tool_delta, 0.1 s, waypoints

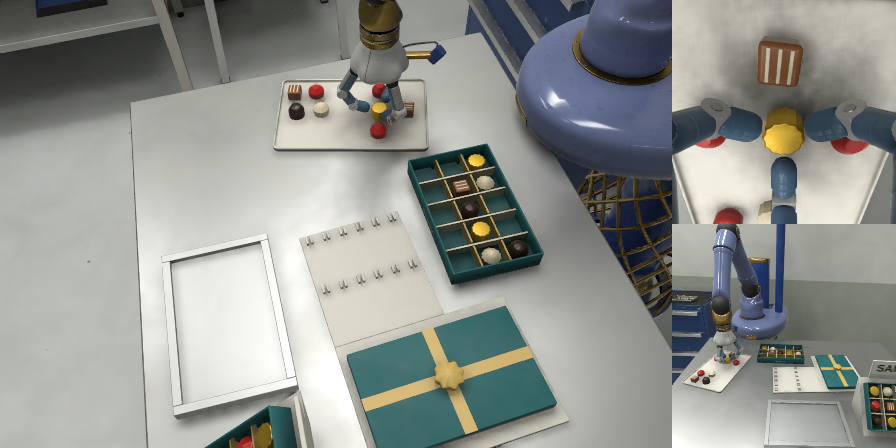R 32 739 759, 0 100 0, -51 0 -86, 31, tips 0 -24 132, 20 11 133, -20 12 132. Camera 1657, -5 82 58, 100 6 0

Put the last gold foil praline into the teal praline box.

R500500499500500498493t500506500i496498500m504498500
